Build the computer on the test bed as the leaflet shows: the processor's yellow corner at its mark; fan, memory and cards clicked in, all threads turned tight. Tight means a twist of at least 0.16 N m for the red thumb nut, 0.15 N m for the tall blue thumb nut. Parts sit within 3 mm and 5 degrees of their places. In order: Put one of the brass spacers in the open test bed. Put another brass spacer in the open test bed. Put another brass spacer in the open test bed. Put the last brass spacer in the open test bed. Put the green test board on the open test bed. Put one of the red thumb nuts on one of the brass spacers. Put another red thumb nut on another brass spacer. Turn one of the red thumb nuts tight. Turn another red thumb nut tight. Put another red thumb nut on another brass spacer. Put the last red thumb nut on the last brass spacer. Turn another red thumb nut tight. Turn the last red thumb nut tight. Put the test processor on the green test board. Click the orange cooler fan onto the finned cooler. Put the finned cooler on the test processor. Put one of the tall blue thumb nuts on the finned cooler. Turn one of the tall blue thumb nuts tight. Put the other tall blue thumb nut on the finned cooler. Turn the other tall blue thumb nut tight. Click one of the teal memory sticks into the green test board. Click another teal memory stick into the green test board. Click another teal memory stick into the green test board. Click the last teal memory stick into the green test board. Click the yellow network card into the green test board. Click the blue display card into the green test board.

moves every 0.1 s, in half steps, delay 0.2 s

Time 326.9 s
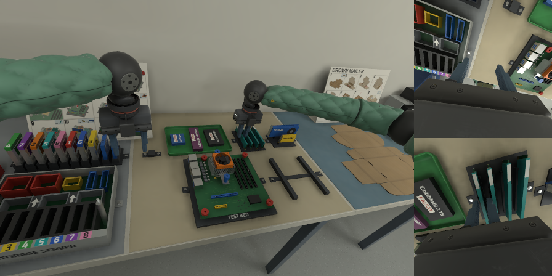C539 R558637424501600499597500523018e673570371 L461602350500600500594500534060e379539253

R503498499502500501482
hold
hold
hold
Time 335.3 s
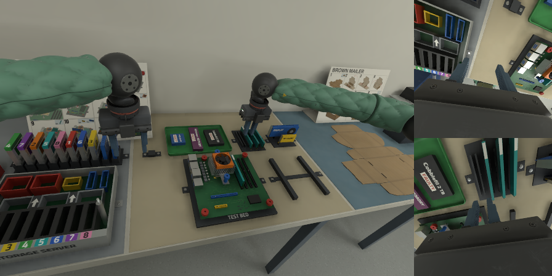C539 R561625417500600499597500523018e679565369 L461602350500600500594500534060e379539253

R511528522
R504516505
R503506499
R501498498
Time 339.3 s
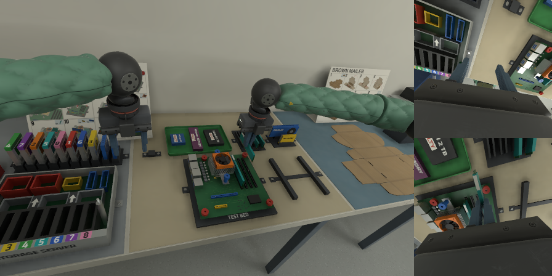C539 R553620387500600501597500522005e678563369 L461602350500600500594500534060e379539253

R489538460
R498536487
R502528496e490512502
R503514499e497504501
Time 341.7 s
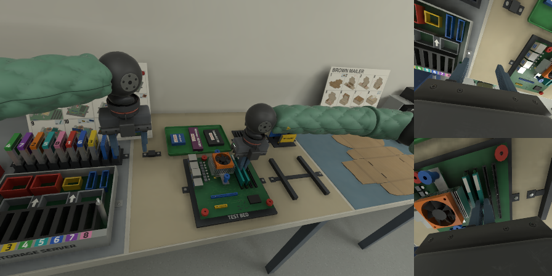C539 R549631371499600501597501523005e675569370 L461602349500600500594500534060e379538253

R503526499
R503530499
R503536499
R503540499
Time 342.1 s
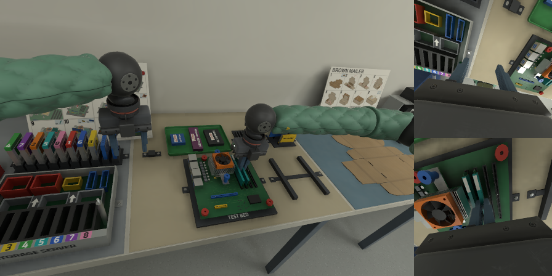C539 R549631371499600500597500523005e675570370 L461602349500600500594500534060e379538254

R503498499 L502498501
hold
hold
hold
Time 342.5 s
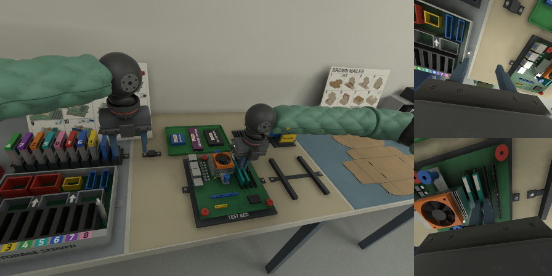C539 R549631371500600500597500523005e675570370 L460603350500600500594500534060e379539254

hold
hold
R503496499
R503494499
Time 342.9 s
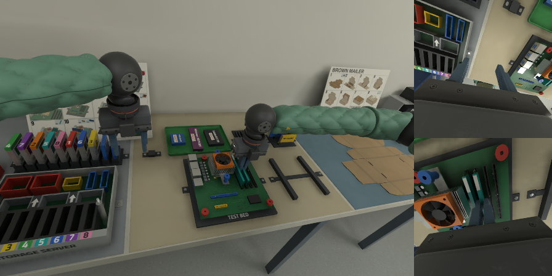C539 R549631371500600500597500523005e675570370 L461602350500600500594500534060e379539254

hold
hold
R503496499
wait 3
R503496499500500500510
R503496499500500500505
R504494500
hold
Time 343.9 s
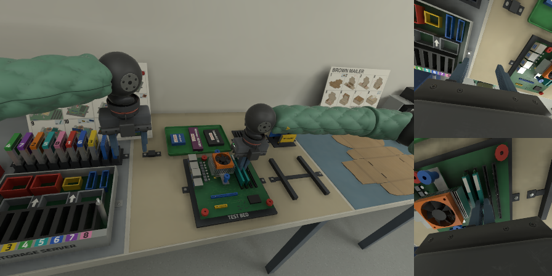C539 R549631371500600500597500523012e675570370 L461602350500600500594500534060e379539253

hold
hold
R503492499
R504474502
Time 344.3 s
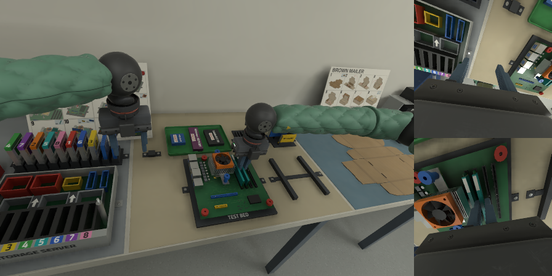C539 R549631371500600500597500523010e675570370 L460602350500600500594500534060e379539253

R510462519
R528464558
R542474595500502500500
R552486616
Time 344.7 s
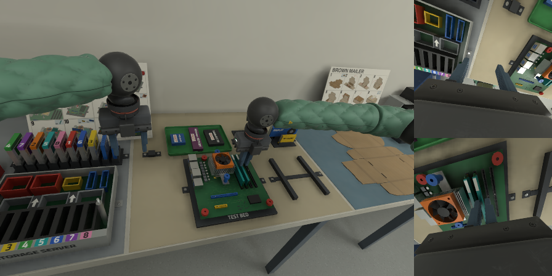C539 R550626374500600500597500523010e676568370 L461602350500600500594500534060e379539253

R551494618500500500508
R552498619e506496497
R551498618
R552500619
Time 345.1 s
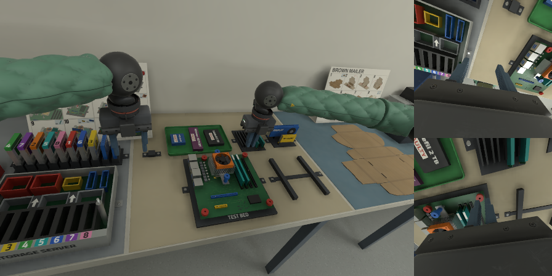C539 R560624398500600499597500523010e682566368 L461602350500600500594500534060e379539254

R550508610
R538522586
R525530556
R512530529
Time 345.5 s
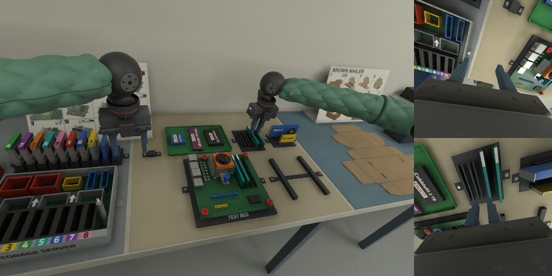C539 R570625421500600499597500523018e684565367 L461602350500600500594500534060e379539253

R506522510
hold
hold
hold
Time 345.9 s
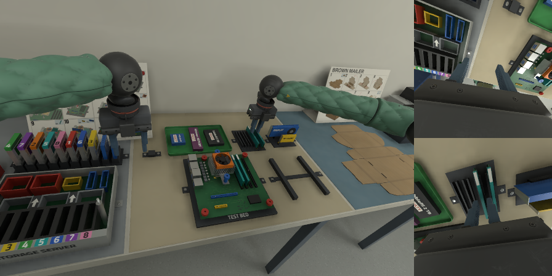C539 R572631427500600500597500523018e683568367 L461602350500600500594500534060e379539253

hold
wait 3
R500508500
R500518500
R500524500
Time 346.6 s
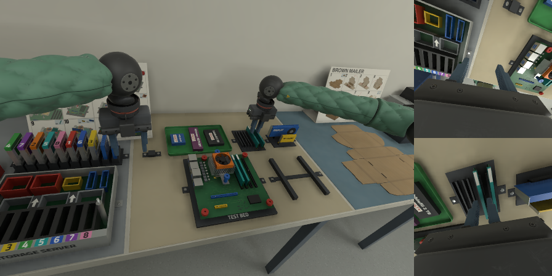C539 R572631427500600500597500523018e683568367 L461602350500600500594500534060e379539253

R503522499
R503516499
R503508499
R501502498
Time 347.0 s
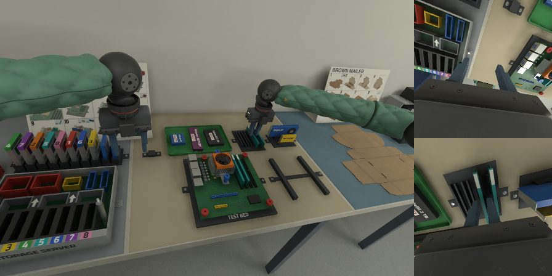C539 R571636428500600500597500523018e683570367 L461602350500600500594500534060e379539253

hold
R501498498500500500482
hold
hold
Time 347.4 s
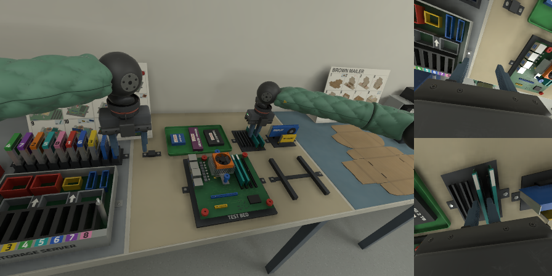C539 R571637428500600500597500523018e683571367 L461602350500600500594500534060e379539253

hold
hold
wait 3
R503480499
R501460494
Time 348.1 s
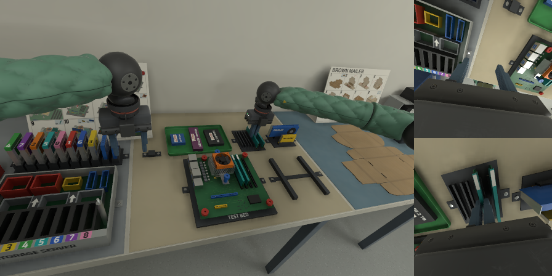C539 R571637428500600500597500523005e682571367 L461602350500600500594500534060e379539253

R494442469e495472504
R483440439e499476502
R473448411e496484503
R466466394
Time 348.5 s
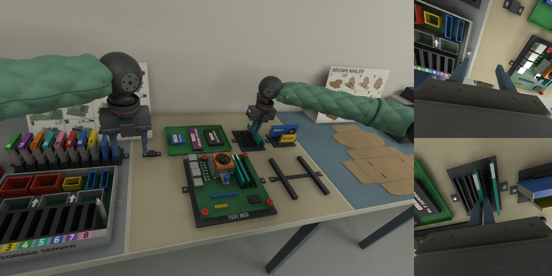C539 R570629424500600500597500523005e683568367 L461602350500600500594500534060e379539253

R464480388
R462482385
R463484383
R464484385
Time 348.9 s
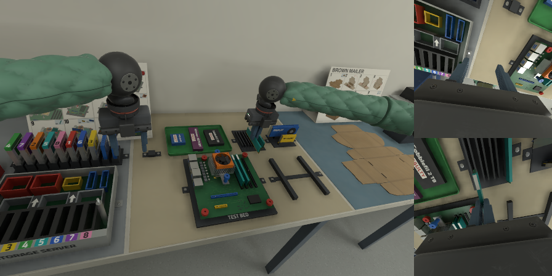C539 R563623402500600501597500523005e685565366 L461602350500600500594500534060e379539253

R464488385e473496513
R468496395e470498514
R479516430e476514510
R489536460
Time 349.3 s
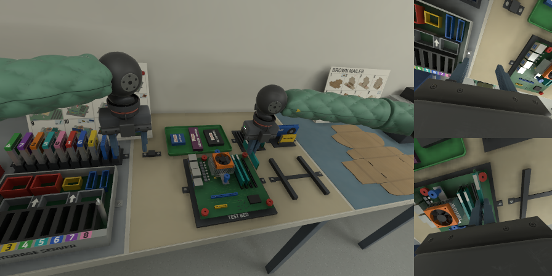C539 R556621379500600501597500523005e682564368 L461602350500600500594500534060e379539253

R498536487
R502526496
R503512499
hold
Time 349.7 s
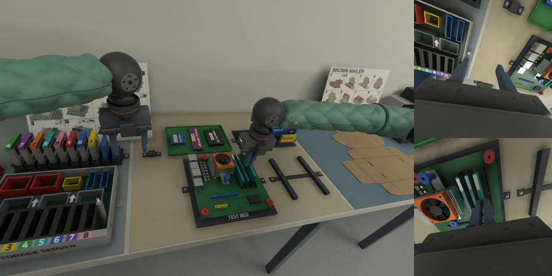C539 R553627372500600500597500523005e679567369 L461602350500600500594500534060e379539254

hold
hold
R503498499
hold
hold
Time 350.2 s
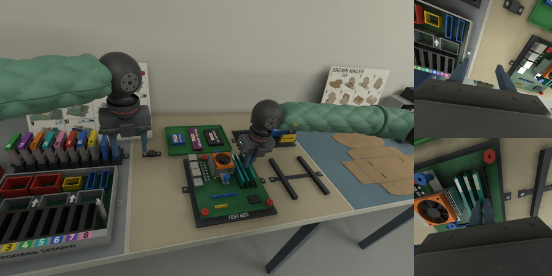C539 R554628372500600500597500523005e679568369 L461602350500600500594500534060e379539253

hold
R501498498
R499500497
R501502498
R502504496
R504506497
R501508498
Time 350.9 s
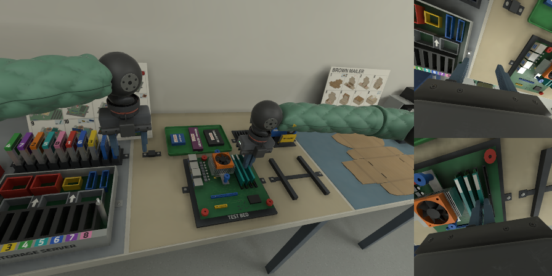C539 R553629372500600500597500523005e679568369 L461602350500600500594500534060e379539253

R503510499
R501510498
R503510499
R503514499
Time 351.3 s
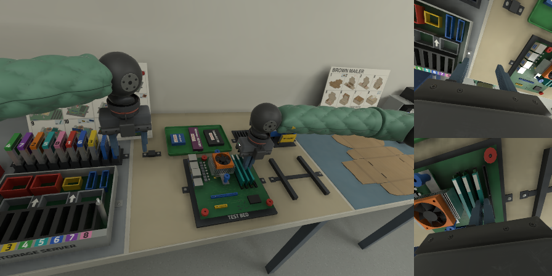C539 R553631372500600500597500523005e679569369 L461602350500600500594500534060e379539253

R503518499
R503522499
R503526499
R503532499
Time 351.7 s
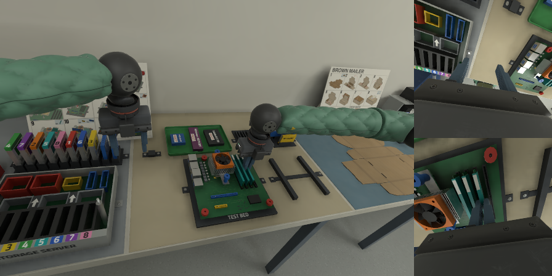C539 R553631371500600500597500523005e679570369 L461602349500600500594500534060e379539254

R503536499
R502498501
L502498501
hold
